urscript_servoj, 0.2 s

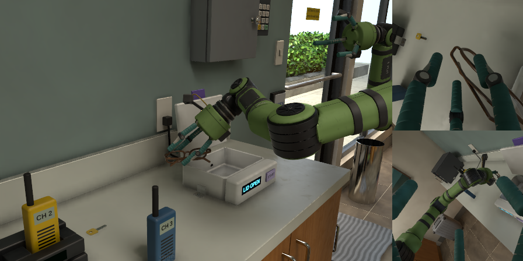R joints 42 20 -3 142 -106 79 25, 398 -28 432, 43 90 -7, 86 -43 -26, 102. L joints 63 48 -65 96 -155 94 82, 606 367 141, 50 53 -69, 69 -72 -6, 47. Torso joints 774. Camera 1 1034 464, 61 -74 -28, -77 -64 2
servoj([0.7366, 0.3408, -0.0565, 2.4817, -1.8482, 1.3857, 0.4342]) # right
rq_move(0) # right
servoj([1.0912, 0.8325, -1.1380, 1.6833, -2.6969, 1.6460, 1.4302]) # left
rq_move(138) # left
set_torso([0.774])

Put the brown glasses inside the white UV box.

servoj([0.7375, 0.3414, -0.0556, 2.4813, -1.8474, 1.3864, 0.4347]) # right
servoj([1.2354, 0.7057, -1.2881, 1.7216, -2.6233, 1.8771, 1.6406]) # left
rq_move(152) # left
